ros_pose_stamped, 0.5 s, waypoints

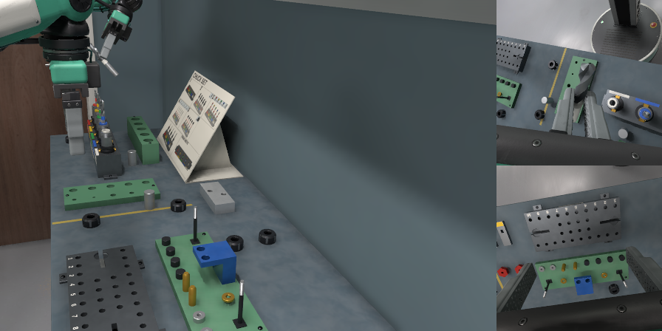R 461 -425 333, 0 0 -100, 0 100 0, 110. L 581 193 362, -44 -48 -76, -14 87 -47, 13. Base. Camera 436 -1146 568, 39 84 -38, 91 -40 6
right_pose: {position: {x: 0.4609, y: -0.4251, z: 0.3335}, orientation: {x: 0.000, y: 1.000, z: 0.000, w: 0.002}}
right_gripper: {position: 0.1100}
left_pose: {position: {x: 0.5810, y: 0.1933, z: 0.3621}, orientation: {x: 0.009, y: -0.938, z: 0.253, w: 0.236}}
left_gripper: {position: 0.0127}
base: {forward: 0.0000, left: 0.0000, turn_left: 0.000}

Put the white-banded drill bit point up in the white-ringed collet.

right_pose: {position: {x: 0.4609, y: -0.4248, z: 0.3335}, orientation: {x: 0.000, y: 1.000, z: 0.000, w: 0.002}}
left_pose: {position: {x: 0.5821, y: 0.1986, z: 0.2433}, orientation: {x: 0.177, y: -0.852, z: 0.166, w: 0.464}}
left_gripper: {position: 0.0000}
base: {forward: 0.0000, left: 0.0001, turn_left: 0.000}
